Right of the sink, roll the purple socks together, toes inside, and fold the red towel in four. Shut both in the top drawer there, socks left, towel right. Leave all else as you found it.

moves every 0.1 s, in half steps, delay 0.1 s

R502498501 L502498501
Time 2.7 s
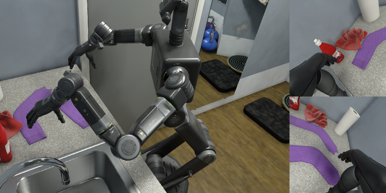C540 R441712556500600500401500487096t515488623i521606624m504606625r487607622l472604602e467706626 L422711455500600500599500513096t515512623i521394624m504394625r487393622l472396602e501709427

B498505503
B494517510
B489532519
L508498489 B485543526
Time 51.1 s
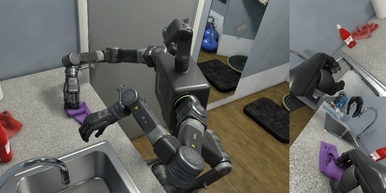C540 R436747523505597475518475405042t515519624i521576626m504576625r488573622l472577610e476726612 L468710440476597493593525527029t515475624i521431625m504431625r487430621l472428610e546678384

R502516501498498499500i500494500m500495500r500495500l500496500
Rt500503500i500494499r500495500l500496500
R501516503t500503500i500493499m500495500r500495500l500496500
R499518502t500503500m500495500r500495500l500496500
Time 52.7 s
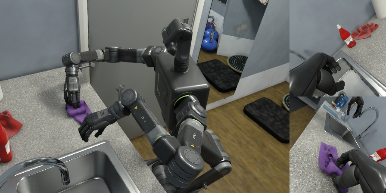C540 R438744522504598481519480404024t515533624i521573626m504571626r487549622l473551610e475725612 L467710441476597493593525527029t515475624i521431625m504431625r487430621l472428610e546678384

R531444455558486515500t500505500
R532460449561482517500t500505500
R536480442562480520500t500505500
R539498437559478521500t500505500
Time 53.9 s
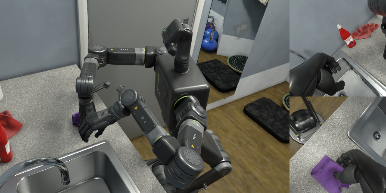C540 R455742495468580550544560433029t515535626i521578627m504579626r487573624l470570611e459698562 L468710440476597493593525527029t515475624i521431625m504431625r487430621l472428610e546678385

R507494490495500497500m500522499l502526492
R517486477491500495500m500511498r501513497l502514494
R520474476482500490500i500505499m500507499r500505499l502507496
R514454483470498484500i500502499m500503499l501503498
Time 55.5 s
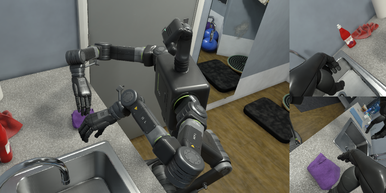C540 R448730504483598495554506416096t515488623i521601626m504606625r488607622l472602603e463709592 L468710440476597493593525527029t515475624i521431625m504431625r487430621l472428610e547678384

R503498504
hold
hold
R501498503
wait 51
R508518498501508498500 Lt500505500i500496500m500496500r500496500l500496500
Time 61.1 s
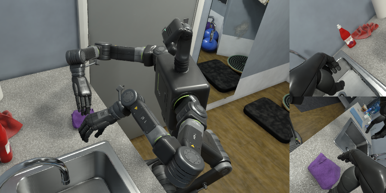C540 R448730505483598496554506416096t515488623i521602625m504606625r488607622l472603603e463709593 L468710440476597493593525527029t515475624i521431625m504431625r487430621l472428610e546678384

R513538493502516496500 Lt500509500i500492500m500492500r500492500l500492500
R514552492502518496500
R511554492500516496500
R507552495499512497500
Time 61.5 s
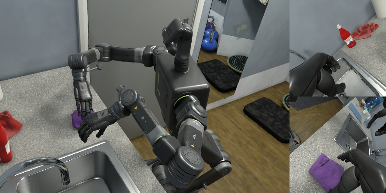C540 R450736503484599498547506412096t515488623i521602625m504606625r488607622l472603603e463712593 L468710440476597493593525527043t515482624i521424625m504424625r487424622l472421610e546678384

R505548498
R504538502
R504530502t500508502i500499500m500497500r500497500l500497501
R502516501500500500500i500497500m500495500r500495500l500496502
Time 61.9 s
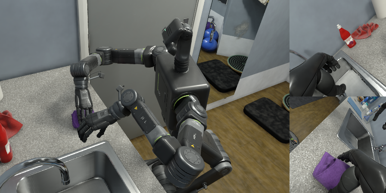C540 R451747503485599499543505410096t515488623i521602625m504606625r488607622l472603603e465718595 L468710440476597493593525527046t515484624i521423625m504423625r487422622l472420610e546678384

Rt500507501i500498500m500495500r500495500l500496502
Ri500500499m500495500r500495500
Rm500495500r500495500
hold
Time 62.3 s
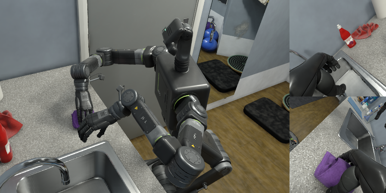C540 R451748502486599498543505410088t515496624i520598627m504601625r488601622l473596606e465719595 L468710440476597493593525527046t515484624i521423625m504423625r487422622l472420610e546678384

Rt500508501r500497500l499501500
Rt501524501i500494501m500495500r500498500
R502502501t501533499i500488502m500492500r500498500
R511502488502496501500t501521499i500492501m500494500r500497500l500498501
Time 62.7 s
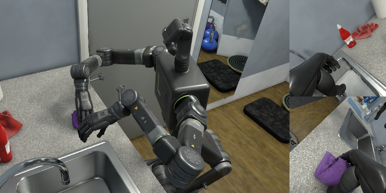C540 R451748502486599498543504410077t515504625i520597627m504596625r488597622l472597606e465719595 L468710440476597493593525527046t515484624i521423625m504423625r487422622l472420610e546678384

R525502470504490502500t500508498i501494499m500493500r500493500l500494502
R539502453502484501500i501497497m500491500r500488500l501489503
R549504440502480501500t500497500i501501497m500493500r500489500l500490502
R554504434502480501500t500496500i501504498m500495500r500491500l500492501e485498435
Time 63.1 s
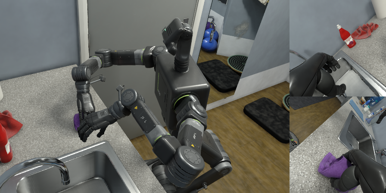C540 R455748497486599497548505412045t516524624i520581628m504587625r488589622l472590608e464719590 L468710441476597493593525527046t515484624i521423625m504423625r487422622l472420610e546678384

R554502434502480501500t500502500i501499499m500492500r500490500l500491500e488494434
R548502442502482501500t500502500i501499500r500491500l500492500
R538498455500486500500t499502500i501501500m500496500r500494500
R522484476500492500500t499492502i500509502m500506501r499505501l500505500
